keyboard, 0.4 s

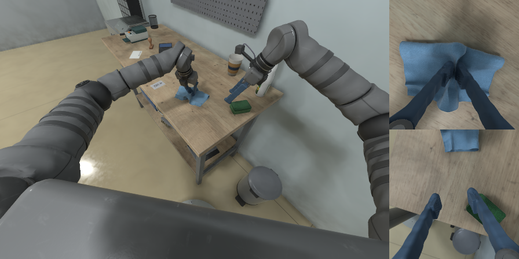R 162 385 457, -36 91 19, 46 0 89, 49. L -14 487 601, 16 94 30, 88 0 -48, 3. Camera 1416, 0 82 58, 100 0 0

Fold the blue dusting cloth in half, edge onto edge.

L> d19 r69 s28 k3 l5
